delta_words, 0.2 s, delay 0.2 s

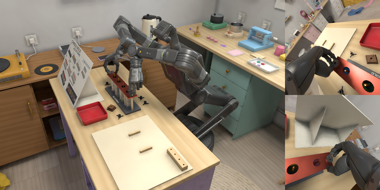R -191 748 1347, 0 100 0, -98 -1 20, 37, tips 15 21 124, 24 72 126, 6 73 125, -10 40 66, -21 39 59. L -52 747 1106, 0 100 -2, 3 2 100, 3, tips 6 -45 119, 27 -69 126, 5 -58 123, -10 -43 56, -22 -41 51. Base. Camera 878, 0 57 82, 100 0 0

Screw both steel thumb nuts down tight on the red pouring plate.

R left 2 near 11 ccw 14 close 1t500502500i499497500m500498500r500500499l500500500 L left 2 down 1 away 2 tipaway 0 close 3t511490498i495519495m500506497r500500500l500500500 B500500500
